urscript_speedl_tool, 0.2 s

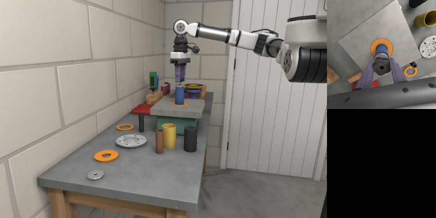R 78 135 1031, 0 100 0, -53 0 -85, 37. Base. Camera 377, 0 26 97, 100 0 0

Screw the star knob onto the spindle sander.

speedl(in_tool([0.000, 0.000, 0.025, 0.00, 0.00, 0.00]), a=5)
rq_move(255)
set_base([0.000, 0.000, 0.00])
